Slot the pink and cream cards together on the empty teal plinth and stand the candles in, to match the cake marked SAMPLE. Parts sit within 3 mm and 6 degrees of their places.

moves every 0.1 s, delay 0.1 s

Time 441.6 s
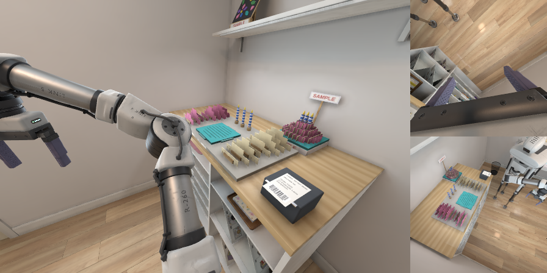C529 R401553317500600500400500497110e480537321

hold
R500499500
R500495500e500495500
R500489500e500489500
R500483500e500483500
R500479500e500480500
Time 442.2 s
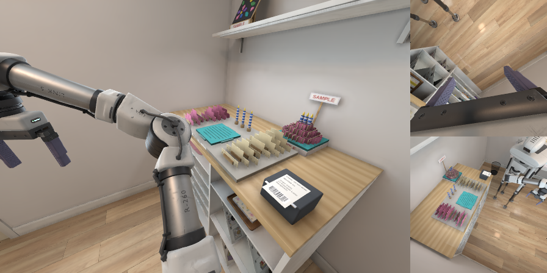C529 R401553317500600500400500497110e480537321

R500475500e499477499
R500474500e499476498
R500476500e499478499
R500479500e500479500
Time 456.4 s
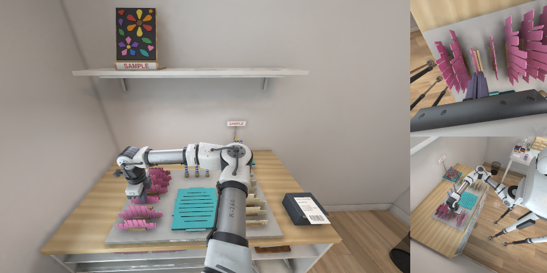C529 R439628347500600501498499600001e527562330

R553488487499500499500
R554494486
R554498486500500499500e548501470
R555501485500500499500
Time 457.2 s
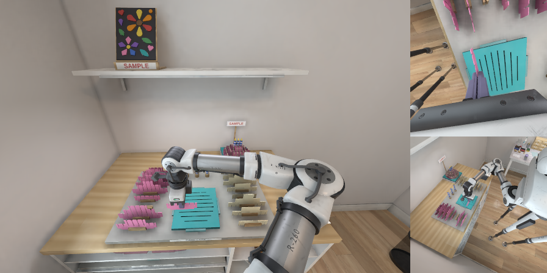C529 R482624335502600501498499600001e566560305

R519525495
R508523498
R502517500
R500509500
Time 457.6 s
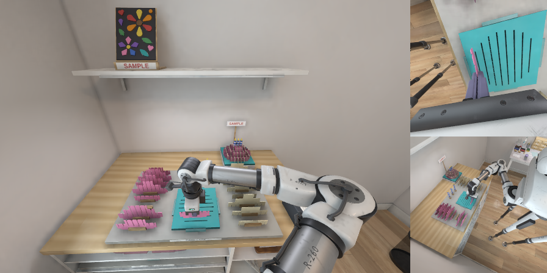C529 R493633333503600500498500600001e573564297

hold
R500500500
R500500500
hold
R500502500
R501505501
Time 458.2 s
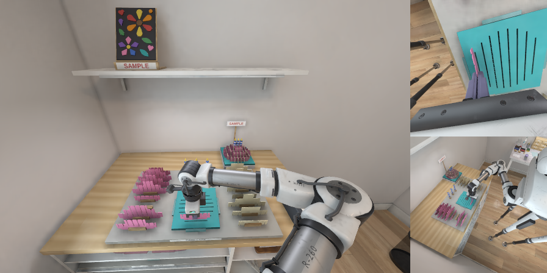C529 R493635333503600500498500600001e573565298

R501506501
R501506501
R501506500
R500505500
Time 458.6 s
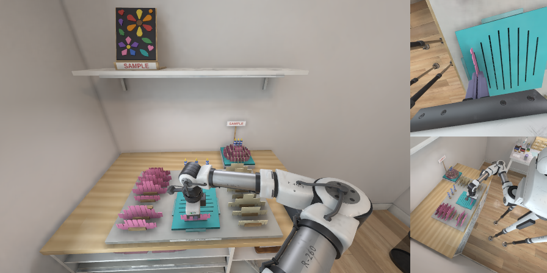C529 R493637333503600500498500600001e573566298

R500505500
R500505500501500501500
R500505500501500502500
R501505500500500502500
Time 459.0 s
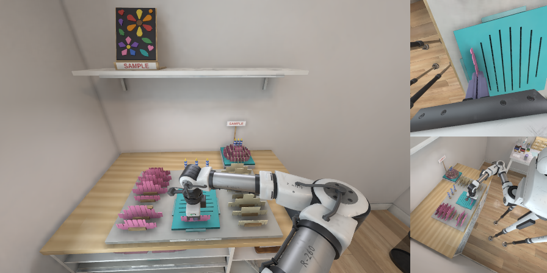C529 R493639333503600501498500600001e574568298

hold
R500501500
hold
hold
R500500500500500500512
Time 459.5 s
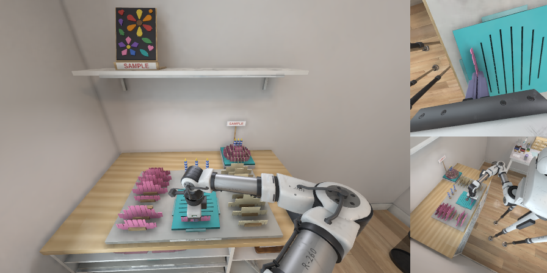C529 R493641333501600501498499600001e575569297

hold
hold
hold
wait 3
R500495500
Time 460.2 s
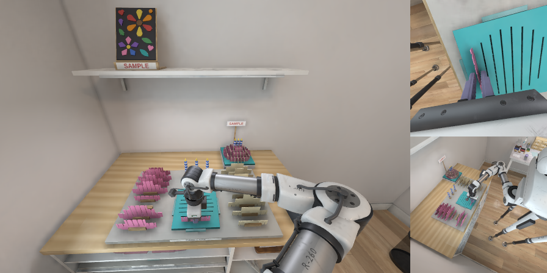C529 R493641333501600501498500600012e575569297

R500489500
R498479501
R494470503
R483468507
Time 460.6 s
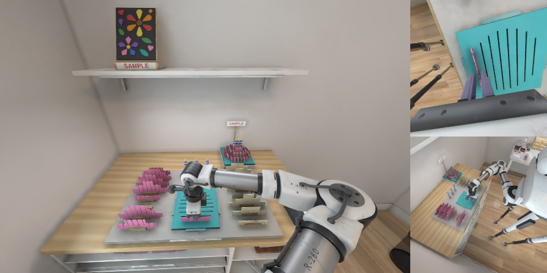C529 R493634333501600501498499600012e574566297

R471471512
R460479517
R455486519
R452492520
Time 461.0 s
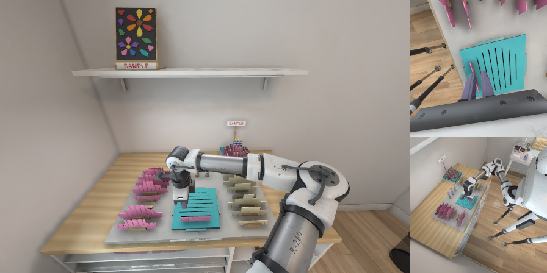C529 R480624339501600500498500600012e566560305

R452496521
R451498521
R451500520
R451500520
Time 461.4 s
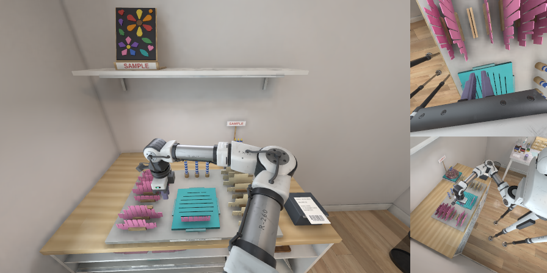C529 R459622347501600500498500600012e547559320

R452501521
R456500519
R462500516
R472500512
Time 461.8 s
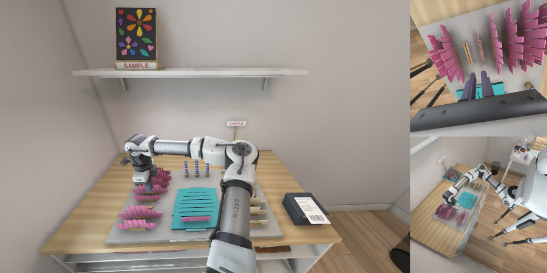C529 R440622355501600500498500600012e528560329

R482500508
R492500504
hold
hold
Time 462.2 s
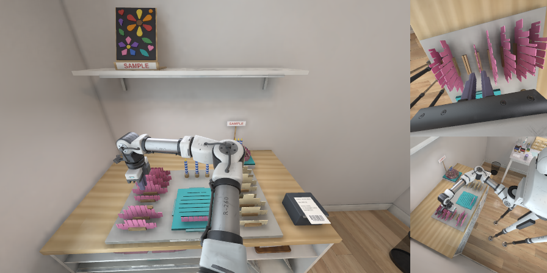C529 R434622358501600500498500600012e519561332

R500505500
R500511500
R500522500
R500530500
R500535500
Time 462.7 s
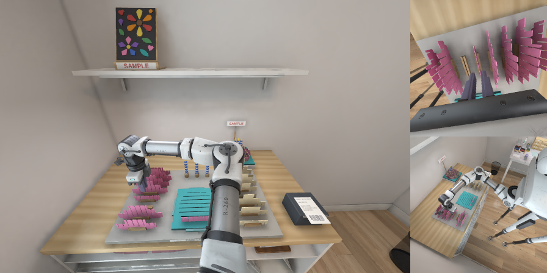C529 R434626358501600500498500600012e519563332

R500533500
R500525500
R500516500
R500508500
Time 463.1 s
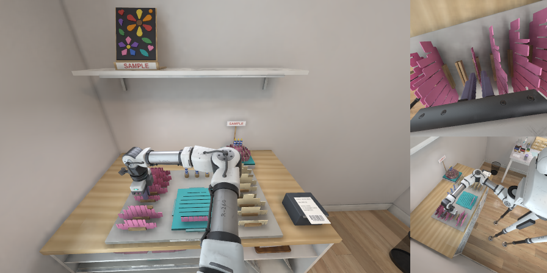C529 R434639358501600500498500600012e519569333

hold
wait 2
R501499500500500500487
hold
R500500500
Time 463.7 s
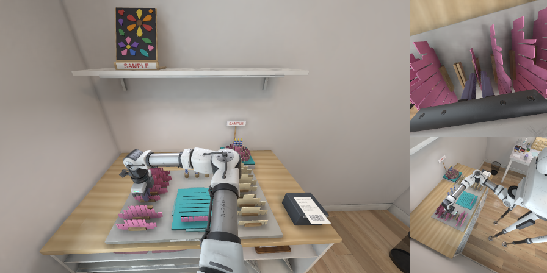C529 R434641358501600500498500600012e519570333

hold
hold
hold
R500497500
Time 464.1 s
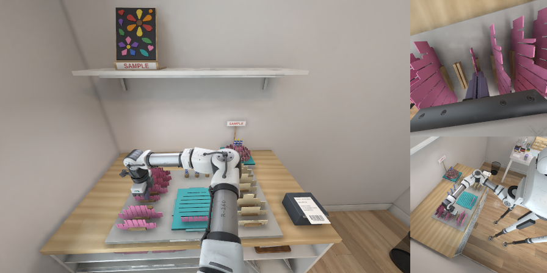C529 R434641358501600500498500600001e519570333

R500492500
R503484501
R508476501
R519473503e519490494
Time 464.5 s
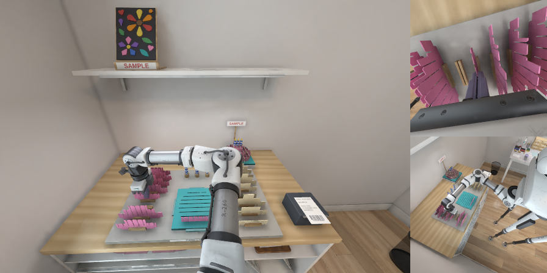C529 R435637359500600500498500600001e520568333

R533476506
R545484508
R551490509
R553495509500500499500
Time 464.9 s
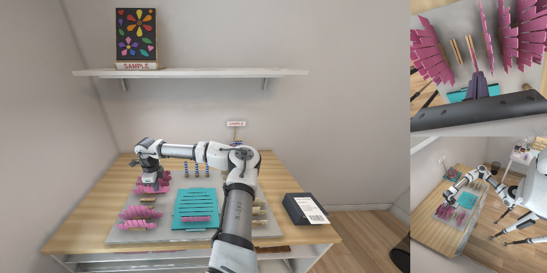C529 R449628361500600501498499600001e531564329

R554498509
R554500509500500498500
R554501509
R552503508
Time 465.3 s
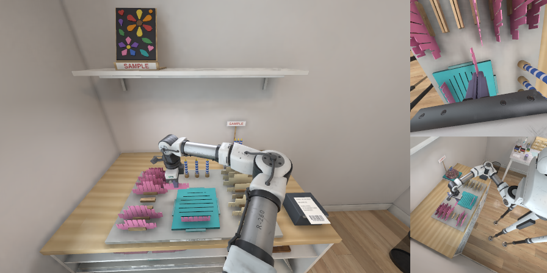C529 R472627365502600501498499600001e547563321

R549505508500500499500
R540510507
R526517505
R513520502
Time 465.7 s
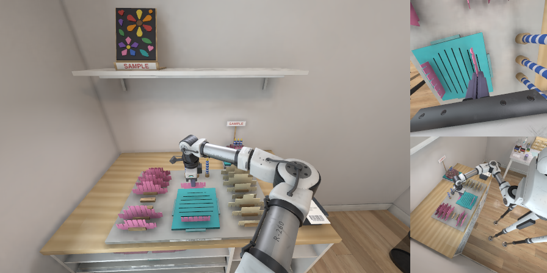C529 R490630368503600501498499600001e559564313

R504518501
R501512500
hold
hold
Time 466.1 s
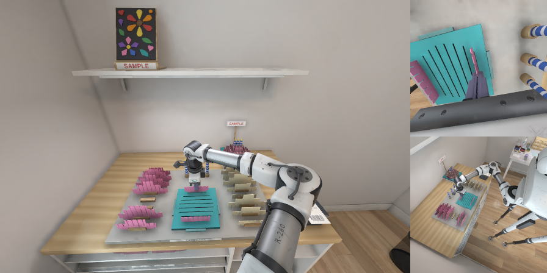C529 R492637368503600501498499600001e561568312

R500500500
hold
R500501500
R500502500
R500503500
R500505500
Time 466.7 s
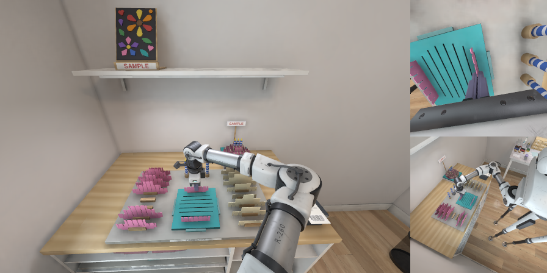C529 R492637368503600501498499600001e561568312

R500505500
R500505500500500501500
R500505500
R501505500500500502500
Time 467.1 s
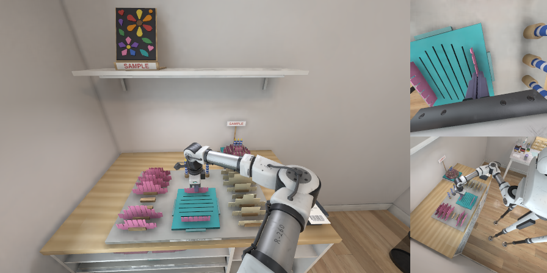C529 R492639368502600501498499600001e561569312

R500504500
hold
hold
R500500500500500500512
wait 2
